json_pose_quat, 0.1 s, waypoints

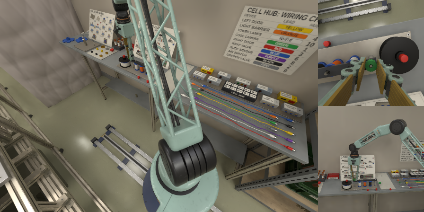R 763 -468 116, 0 0 -100, 95 -31 0, 28. Base. Camera 25 148 612, 37 -51 -77, -81 -59 0
{"arm": {"position": [0.763, -0.468, 0.116], "rotation": [0.000, 0.810, 0.586, 0.001], "gripper": 0.028}, "base": [0.000, 0.000, 0.000]}

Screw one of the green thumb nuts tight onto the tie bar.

{"arm": {"rotation": [0.001, 0.957, 0.289, 0.001], "gripper": 0.000}, "base": [0.001, 0.000, 0.000]}
